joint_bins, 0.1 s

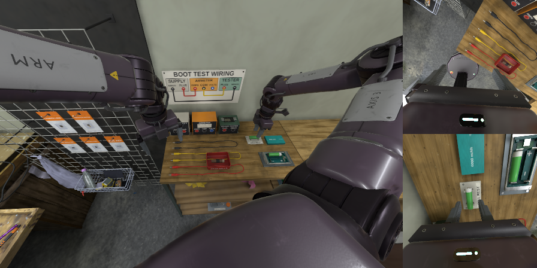R joints -31 117 -8 89 -49 23 42, 397 -564 66, 0 0 -100, -88 48 0, 41. L joints 146 -11 -133 95 -27 50 -156, 437 -78 237, 0 0 -100, 0 -100 0, 110. Torso joints 767. Base. Camera 123 -44 616, 57 -34 -75, -51 -86 0

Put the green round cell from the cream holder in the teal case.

124 128 130 127 129 128 127 94 128 128 128 128 128 128 128 255 128 128 128 128
